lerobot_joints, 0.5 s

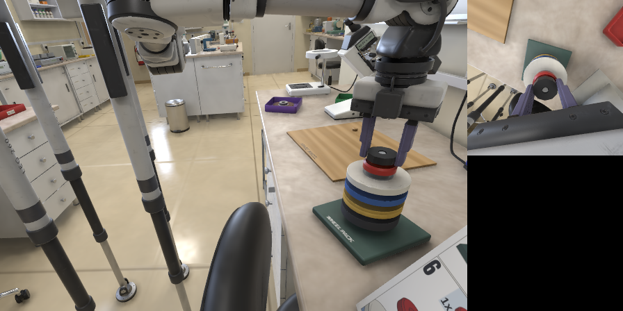R joints 103 107 -98 86 107 -83 135, 525 -496 926, 0 -1 -100, 44 -90 0, 44. Torso joints 602. Base. Camera 176 -765 1140, 26 84 -47, 94 -34 -8
{"j1.pos": 102.8, "j2.pos": 106.5, "j3.pos": -98.1, "j4.pos": 85.8, "j5.pos": 106.8, "j6.pos": -83.5, "j7.pos": 134.5, "grip.pos": 40, "t1.pos": 602.3, "forward.pos": 0.0, "left.pos": 0.0, "turn_left.pos": 0.0}

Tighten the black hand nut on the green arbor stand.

{"j1.pos": 103.0, "j2.pos": 106.4, "j3.pos": -98.1, "j4.pos": 85.8, "j5.pos": 107.1, "j6.pos": -83.1, "j7.pos": 135.9, "grip.pos": 72, "t1.pos": 602.2, "forward.pos": -0.1, "left.pos": 0.0, "turn_left.pos": 0.0}
